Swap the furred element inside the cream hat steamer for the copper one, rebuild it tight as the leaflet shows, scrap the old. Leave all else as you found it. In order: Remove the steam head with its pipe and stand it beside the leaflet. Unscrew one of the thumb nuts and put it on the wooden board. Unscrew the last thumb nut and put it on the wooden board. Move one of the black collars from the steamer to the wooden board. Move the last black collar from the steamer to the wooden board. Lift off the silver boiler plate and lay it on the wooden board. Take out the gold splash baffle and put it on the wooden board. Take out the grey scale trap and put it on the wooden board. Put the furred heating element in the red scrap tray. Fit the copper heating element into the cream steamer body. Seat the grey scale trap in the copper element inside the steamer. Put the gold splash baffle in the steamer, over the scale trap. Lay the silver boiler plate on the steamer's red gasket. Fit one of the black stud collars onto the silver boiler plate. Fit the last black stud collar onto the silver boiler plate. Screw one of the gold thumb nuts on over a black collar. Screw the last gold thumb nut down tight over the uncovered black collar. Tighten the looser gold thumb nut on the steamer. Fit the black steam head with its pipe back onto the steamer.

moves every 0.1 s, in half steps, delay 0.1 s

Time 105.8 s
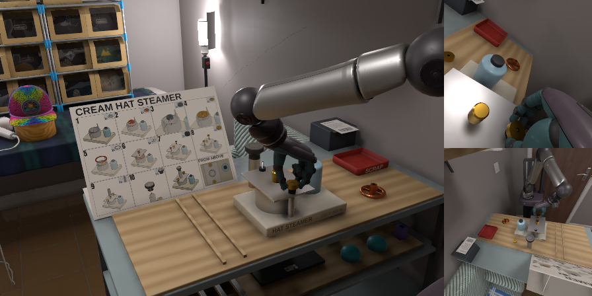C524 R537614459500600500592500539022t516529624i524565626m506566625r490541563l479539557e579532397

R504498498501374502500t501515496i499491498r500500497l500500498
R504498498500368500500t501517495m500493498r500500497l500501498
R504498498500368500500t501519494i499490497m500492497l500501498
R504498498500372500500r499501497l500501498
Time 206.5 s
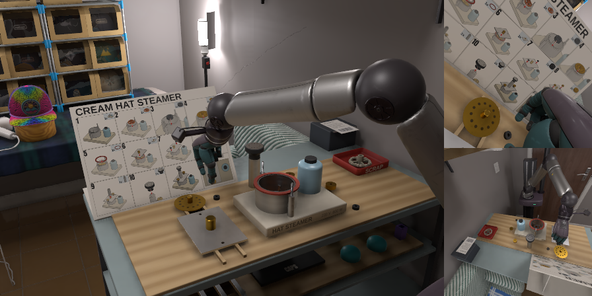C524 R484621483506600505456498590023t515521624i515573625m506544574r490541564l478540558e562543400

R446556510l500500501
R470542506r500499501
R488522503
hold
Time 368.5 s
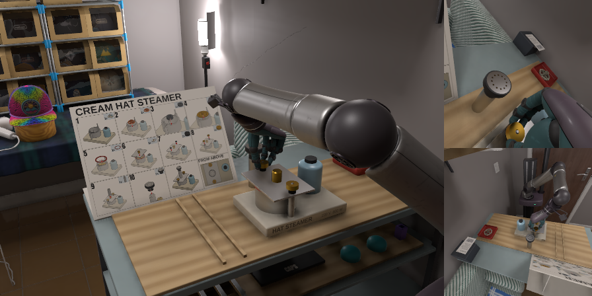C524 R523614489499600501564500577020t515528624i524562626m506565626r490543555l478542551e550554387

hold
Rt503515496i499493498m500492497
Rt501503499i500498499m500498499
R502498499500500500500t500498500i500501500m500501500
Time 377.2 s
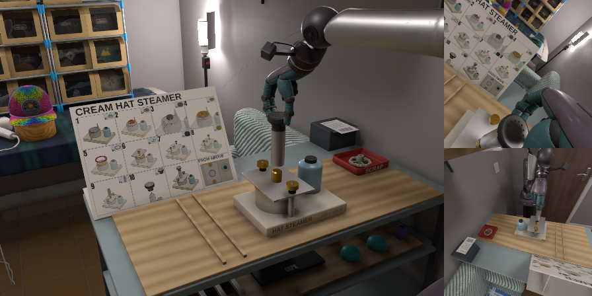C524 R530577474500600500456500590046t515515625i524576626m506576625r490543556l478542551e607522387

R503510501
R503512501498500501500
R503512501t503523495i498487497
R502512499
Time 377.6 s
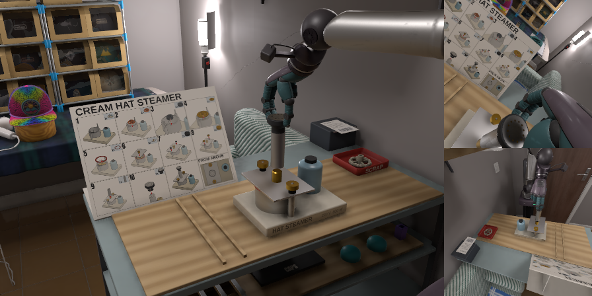C524 R530579474500600499456501590046t515515625i524576626m506576625r490543556l478542551e606523387

R502510499
R502508499
R502506499
R504506498
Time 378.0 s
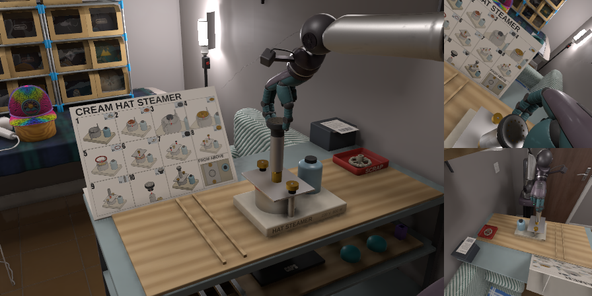C524 R530581474500600499456501590046t516515624i524576625m506576625r490543556l478542551e605523387

R504506498
R504506498
R504508500t501523496i499488498
R502498499
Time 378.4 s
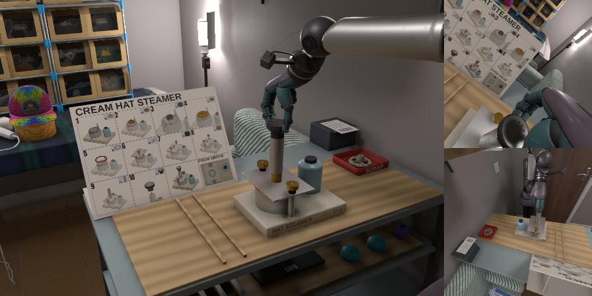C524 R530582474500600499456501590046t516515624i524576625m506576625r490543556l478542551e605523387

hold
R503498501
R504498500
hold
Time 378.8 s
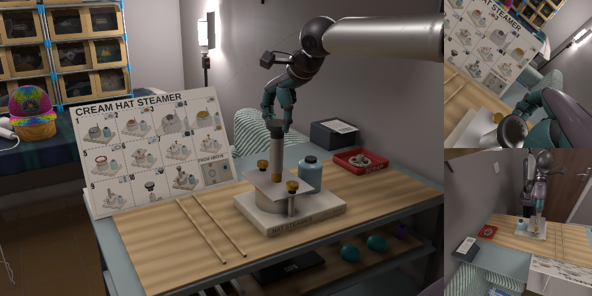C524 R530582474500600499456501590046t516515624i524576625m506576625r490543556l478542551e605523387

hold
R504490498
R504480498t500523496m500490498
R502472499
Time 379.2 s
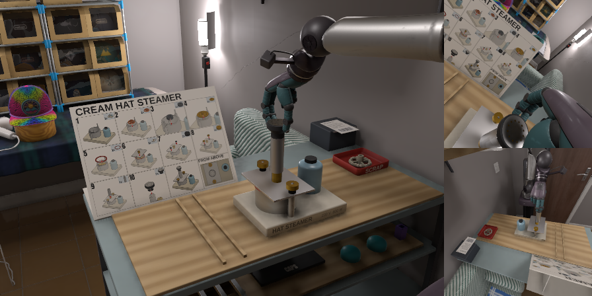C524 R530582474500600499457501590046t516515624i524576625m506576625r490543556l478542551e605523387

R502472499
R503480501
hold
hold
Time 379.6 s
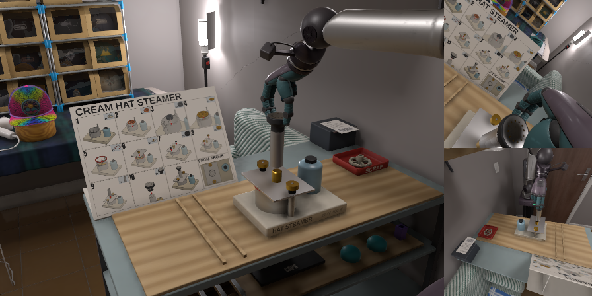C524 R530578474500600499456501590046t514515624i524576625m506576625r490543556l478542551e606523387

hold
R504498498
R504502498
R503506497502500499500
R503510497
R502512499
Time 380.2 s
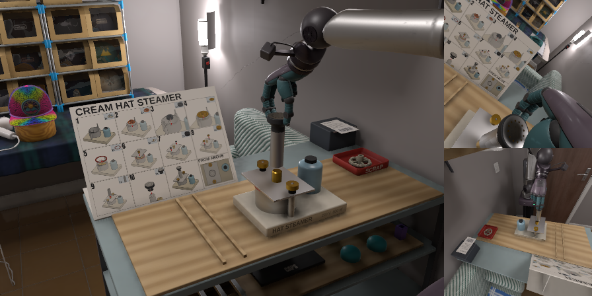C524 R530578474500600499457501590046t514515624i524576625m506576625r490543556l478542551e606523387

R502512499502500499500
R504512500
R504508498
R504506498
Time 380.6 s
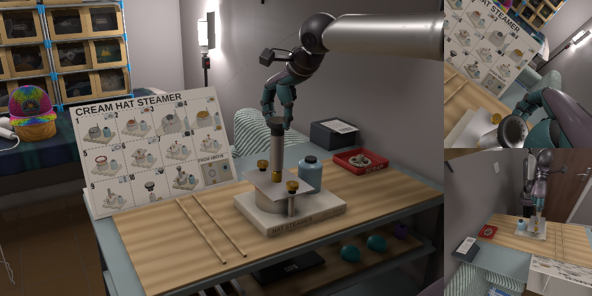C524 R530581474501600500456500590046t514515624i524576625m506576625r490543556l478542551e606523387

R504504498
R504506498
R503506501
R503508501
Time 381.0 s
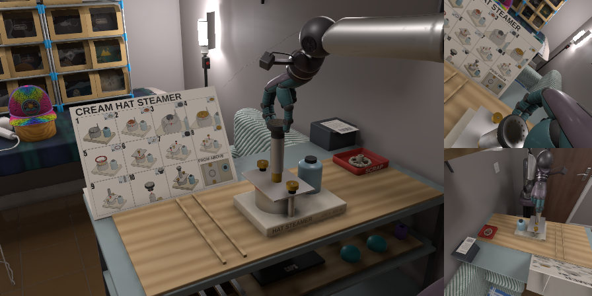C524 R530582474501600500456500590046t514515624i524576625m506576625r490543556l478542551e606523387

R503510501t503523496i498488498m500489497
R504510498
R504510498
R504512498
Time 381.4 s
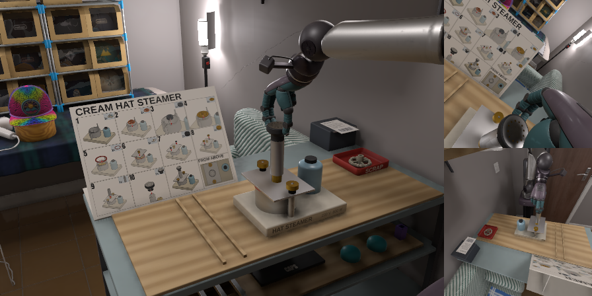C524 R530584474501600500457500590046t515515624i523576625m506576625r490543556l478542551e605523387

R504512498
R504512498
R504510498
R502512499
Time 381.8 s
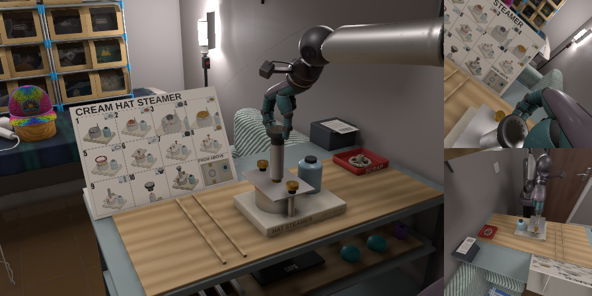C524 R530587474501600500457500590046t515515624i523576625m506576625r490543556l478542551e605523387

R503512501
R503510501t501523496
R504506498
hold
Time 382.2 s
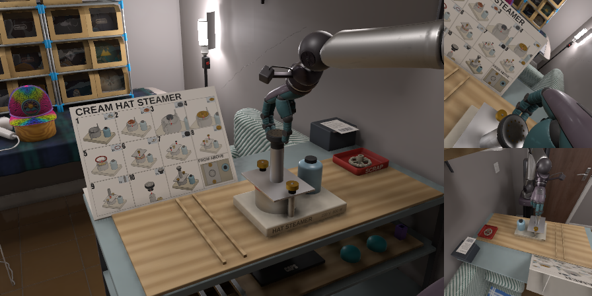C524 R530589474501600500457500590046t515515624i523576625m506576625r490543556l478542551e604523387

R504500498
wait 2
Rt500512498i500494499m500495498
Rt501500500i500499500m500499500
Rt500498500i500502500m500502500
Rt500496500i500504500m500504500
Rt500491500i500511500m500512500r500499502l500499501
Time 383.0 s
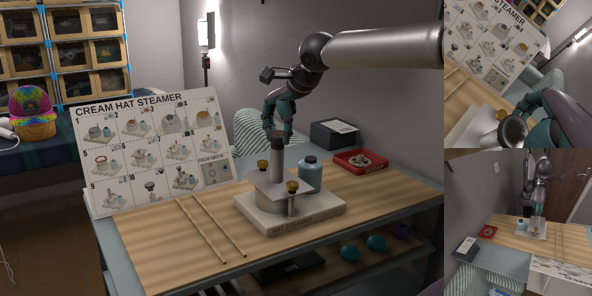C524 R530589474501600500457500590049t515513624i523577625m506577625r490543556l478542551e604523387

Rt500479499i500523499m500523499r500498506l500500503
Rt500477498i500524499m500526500r500499505l500499503
Ri500516499m500518500r500499503l501498506
Rt500493499i500506499r500500502
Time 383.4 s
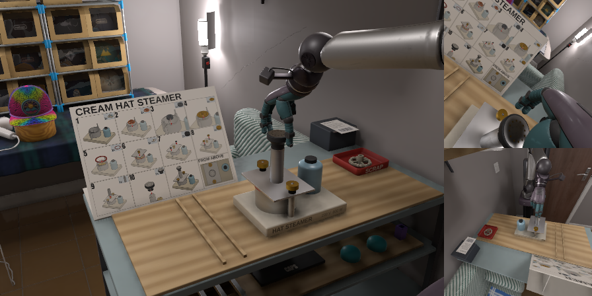C524 R530589474501600500456500590090t515495624i523599625m506599625r490541560l478541553e604523387

Rr500500502l500500503
Rr500500502l500500502
Rr500500502
Rr500500502
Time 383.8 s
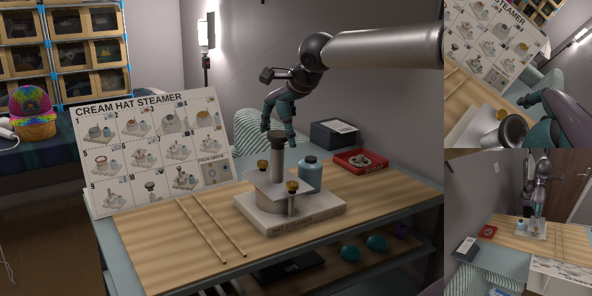C524 R530589474501600500457500590096t515488623i523603625m506606625r490541564l478539559e604523387

Rr500500502l501500501
R504486498r500500502
R504464498
R509444485
R521430463
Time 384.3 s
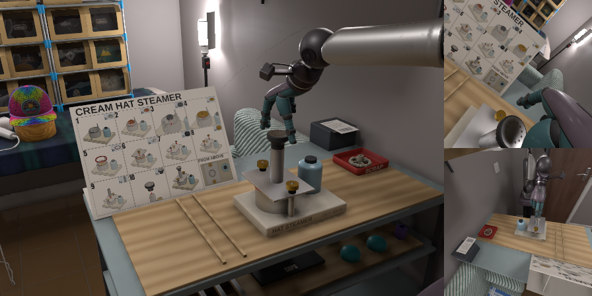C524 R530586474501600500457500590096t515488623i523603625m506606625r490541566l479539560e605523387

R533428436
R544430416
R548440410
R547454412
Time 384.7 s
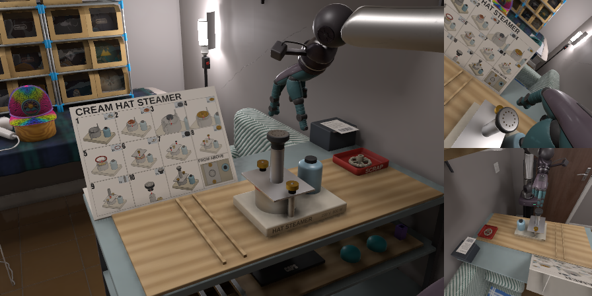C524 R535574463501600500456500590096t515488623i523603625m506606625r490541566l479539560e618522386

R541472424498500501500
R530492439
R522504460
R511508480
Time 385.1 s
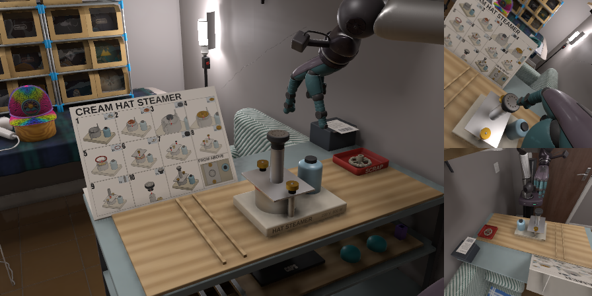C524 R541570451500600500456500590096t515488623i523603625m506606625r490541566l479539560e634523388

R505504491500500500500
hold
hold
hold
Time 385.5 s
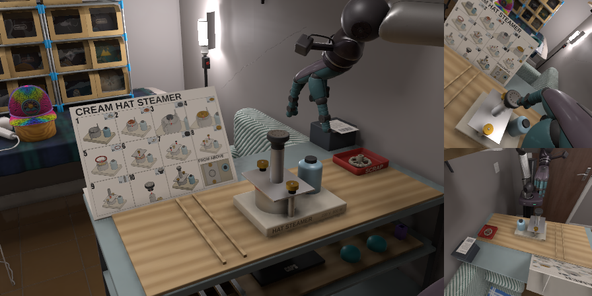C524 R542571449500600500457500590096t515488623i523603625m506606625r490541566l479539560e637524388

hold
hold
hold
hold
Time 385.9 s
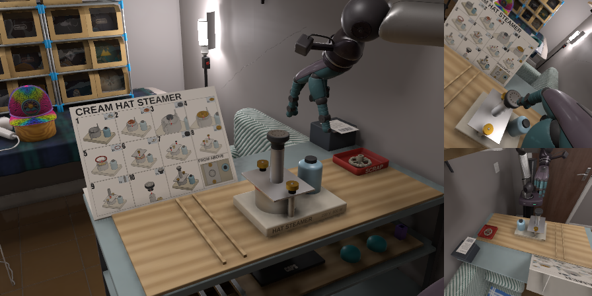C524 R542571449500600500457500590096t515488623i523603625m506606625r490541566l479539560e637524388

hold
hold
hold
hold
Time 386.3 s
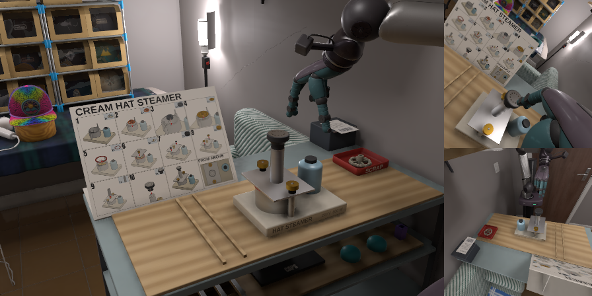C524 R542571449500600500457500590096t515488623i523603625m506606625r490541566l479539560e637524388

done
